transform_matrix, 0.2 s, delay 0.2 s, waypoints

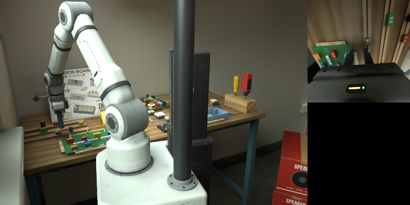R 328 -443 71, -1 1 -100, 22 -98 -1, 29. Base. Camera 142 766 544, -21 -93 -31, -97 23 -2
matrix: 0.977 0.215 -0.010 0.328 0.215 -0.976 0.012 -0.443 -0.007 -0.014 -1.000 0.071; gripper: 0.029
base: 0.000 0.000 0.000

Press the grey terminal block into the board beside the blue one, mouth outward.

matrix: 0.977 0.212 -0.005 0.353 0.213 -0.977 0.006 -0.473 -0.004 -0.007 -1.000 0.053
base: 0.001 0.000 0.000
